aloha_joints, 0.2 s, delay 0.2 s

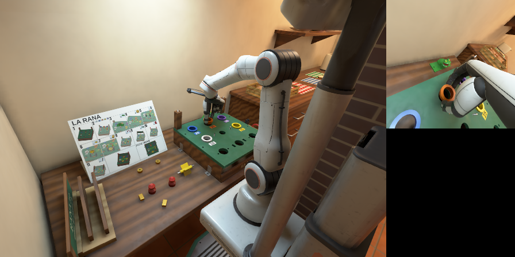R joints 16 7 114 -54 44 62, 587 -227 148, 2 0 -100, 50 -86 1, 50, tips 21 29 176, 34 101 178, 9 100 178, -14 60 80, -31 59 72. Torso joints 386. Base. Camera -142 527 705, 64 -56 -52, -63 -77 5
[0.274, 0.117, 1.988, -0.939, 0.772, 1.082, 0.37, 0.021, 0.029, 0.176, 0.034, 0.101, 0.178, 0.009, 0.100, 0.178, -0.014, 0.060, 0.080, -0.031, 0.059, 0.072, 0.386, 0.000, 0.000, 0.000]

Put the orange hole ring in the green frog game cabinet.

[0.275, 0.123, 1.985, -0.941, 0.775, 1.081, 0.26, 0.023, 0.054, 0.171, 0.032, 0.087, 0.175, 0.009, 0.089, 0.174, -0.014, 0.060, 0.079, -0.030, 0.059, 0.073, 0.386, 0.000, 0.000, 0.000]
